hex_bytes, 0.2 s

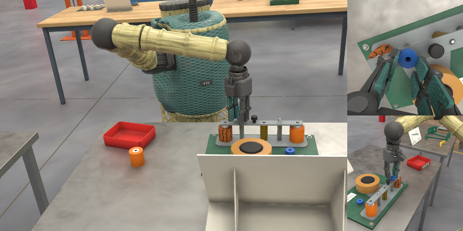R 166 646 1255, -2 100 -1, 69 1 -72, 30. Camera 754, -4 44 90, 100 10 0

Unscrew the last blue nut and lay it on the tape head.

80B8487FF7FE7F92EAD15
